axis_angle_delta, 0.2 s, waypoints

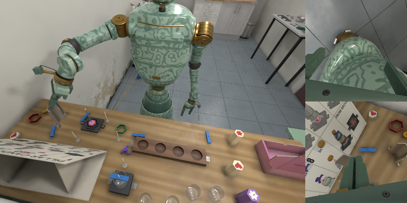R 597 -395 1057, 42 -49 -77, -76 -65 0, 2. L 39 289 473, 39 -18 -90, 61 -68 40, 110. Base. Camera 931 103 1522, -68 -11 -72, -18 98 3

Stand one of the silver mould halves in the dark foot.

right position: -0.1 0.9 0.1; rotation: 0.01 0.00 1.00 9.0; gripper: 0.0
left position: 0.0 0.0 0.0
base: 0.0 0.0 0.0
